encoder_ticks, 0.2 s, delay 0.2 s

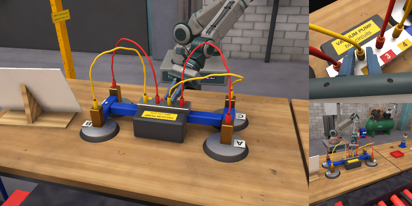R joints 117 -51 111 115 63 8 -5, 645 0 124, 64 -45 -62, -57 -82 0, 20. Torso joints 508. Base. Camera 1528 135 606, -85 -19 -49, -19 98 -4
3379,1464,3306,3356,2763,2134,1989,20,508,0,0,2048

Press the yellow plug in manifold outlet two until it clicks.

3361,1461,3287,3362,2760,2146,1996,26,508,0,0,2048
